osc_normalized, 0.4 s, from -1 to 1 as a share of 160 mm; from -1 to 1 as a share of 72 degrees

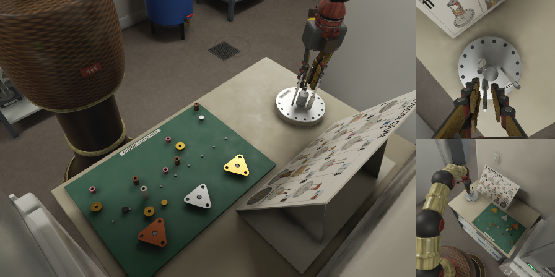R 640 452 92, 0 0 -100, -54 -84 0, 20. Base. Camera 935 -236 666, -45 44 -78, 68 73 2

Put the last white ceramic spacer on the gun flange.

[-0.006, -0.059, 0.471, -0.002, 0.001, 0.004, 0.60, 0.000, 0.000, 0.000]
